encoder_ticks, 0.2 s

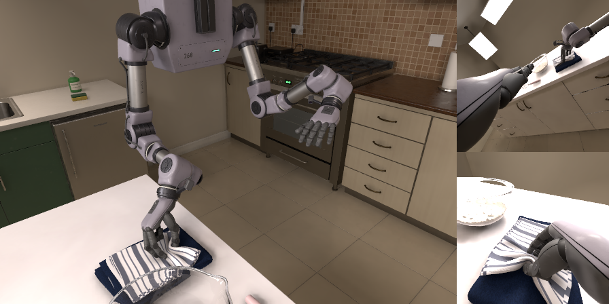R joints -6 6 96 -34 -69 111, 444 -415 935, 48 0 -88, -3 -100 -2, 21, tips 15 27 125, 22 62 126, 5 64 126, -11 40 66, -27 38 60. L joints 20 -2 107 51 -97 -50, 518 92 1094, 11 -32 -94, -30 89 -34, 29, tips 56 -104 74, 30 -143 97, 5 -153 102, -20 -144 97, -44 -119 89. Torso joints 614. Base. Camera 1050 -693 1551, -69 56 -45, 65 76 -3
1974,2122,3137,1657,1268,3310,21,15,27,125,22,62,126,5,64,126,-11,40,66,-27,38,60,2272,2029,3265,2632,946,1474,29,56,-104,74,30,-143,97,5,-153,102,-20,-144,97,-44,-119,89,614,0,0,2048

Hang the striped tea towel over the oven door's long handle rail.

1974,2124,3137,1661,1269,3312,15,15,31,124,22,59,125,5,62,125,-11,40,67,-27,37,60,2272,2029,3266,2632,945,1474,29,56,-104,74,30,-143,97,5,-153,102,-20,-144,98,-44,-122,86,614,0,0,2048
